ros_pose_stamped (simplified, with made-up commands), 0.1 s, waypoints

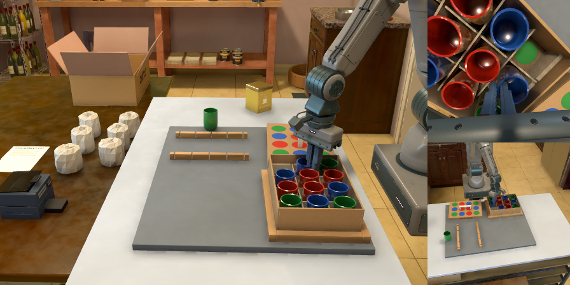R 399 110 86, 3 -3 -100, 70 -71 4, 5. Base. Camera 612 1116 632, 3 -90 -43, -100 -4 0
pose: {position: {x: 0.3985, y: 0.1105, z: 0.0855}, orientation: {x: 0.925, y: 0.379, z: 0.010, w: 0.020}}
gripper: {position: 0.0048}
base: {forward: 0.0000, left: 0.0000, turn_left: 0.000}

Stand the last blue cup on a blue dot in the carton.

pose: {position: {x: 0.3982, y: 0.1099, z: 0.0844}, orientation: {x: 0.922, y: 0.386, z: 0.011, w: 0.020}}
gripper: {position: 0.0058}
